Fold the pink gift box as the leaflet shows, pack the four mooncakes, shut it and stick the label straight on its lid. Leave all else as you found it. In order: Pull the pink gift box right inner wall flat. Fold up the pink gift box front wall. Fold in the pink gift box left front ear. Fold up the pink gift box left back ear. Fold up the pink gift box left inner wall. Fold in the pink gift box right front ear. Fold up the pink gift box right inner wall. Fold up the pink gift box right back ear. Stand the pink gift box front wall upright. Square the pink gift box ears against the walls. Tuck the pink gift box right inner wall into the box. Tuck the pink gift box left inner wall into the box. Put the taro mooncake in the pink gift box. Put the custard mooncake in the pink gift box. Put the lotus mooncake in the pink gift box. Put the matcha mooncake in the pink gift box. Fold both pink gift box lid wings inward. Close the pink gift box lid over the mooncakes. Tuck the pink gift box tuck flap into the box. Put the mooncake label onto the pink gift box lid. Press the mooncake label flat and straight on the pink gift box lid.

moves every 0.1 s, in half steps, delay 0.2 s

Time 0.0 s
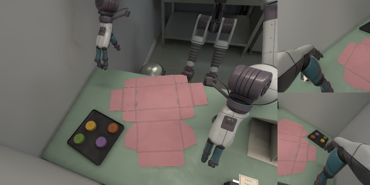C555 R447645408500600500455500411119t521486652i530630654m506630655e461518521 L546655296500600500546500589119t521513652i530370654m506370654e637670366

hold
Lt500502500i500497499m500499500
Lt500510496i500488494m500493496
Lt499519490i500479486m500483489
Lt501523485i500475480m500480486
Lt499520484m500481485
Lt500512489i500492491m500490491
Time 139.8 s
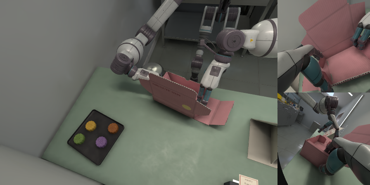C555 R505684377534593484584463460027t522535654i530583655m506581654e490680493 L557670359500600501547499588119t522514652i530370653m506369654e687619382

hold
L501512495490502503500t500502499i500497499m500497499
L501522490482502509500
L501528495485502506500i500498499m500498499
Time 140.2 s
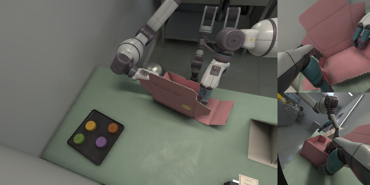C555 R505684377534593484584463460027t522535654i530583655m506581654e490680493 L557670359500600501547499588119t522515651i530369653m506369654e687619382

L499524498
L498520501i500499499
L498522501t500497501i500501500m501502501
L499522498t500498501i500501500m501501500
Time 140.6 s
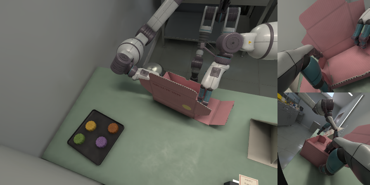C555 R505683377534593484584463460027t522534654i530583655m506581654e490680493 L557674357496600492547509588119t522517650i530370653m505365652e689623383

L498520497t500494502i500504501m501504501e497500499
Lt500485504i500507502m501508502
L496514498t500473505i500513503m501512503
L496514498t500472503i500513502m501514503
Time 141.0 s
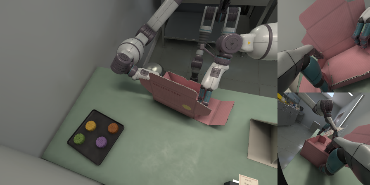C555 R505683377534593484584463460027t522535654i530583655m506581654e490680493 L557675357495599490547512588119t522514652i529379656m505363651e689624383

L498514497t501477502i500511501m501515504
Lt501481502i500509499m500514503
Lt502486502i500504498
Lt502491502i500499499m500511503
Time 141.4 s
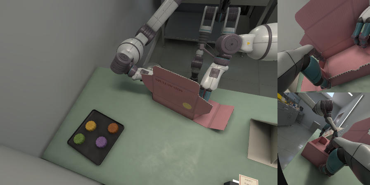C555 R505683377534593484584463460027t521535654i530583655m506581654e490680493 L556675357495599490548511587091t520494655i529395658m506369653e689623383

Lt502494500i500496499m500510502
Lt501500499i500493499m500507501
Lt501504499i500492499m500505501
Lt501505499i500493499
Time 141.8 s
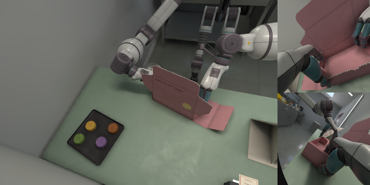C555 R505683377534593484584463460027t521535654i530583655m506581654e490680493 L556675357495599490548511587087t520492657i529396657m506373654e689623383

L501514502t501506499i500493499m500502501
R502502499503504505500t500503499i500497500 L502516503t501510499i500490500m500500501
R509500499518520531500t501512497i500491498m500496499 Lt501512498i500489499m500499500
R516496500531534552500t502522494i499485496m500493498 Li500491499m499500501
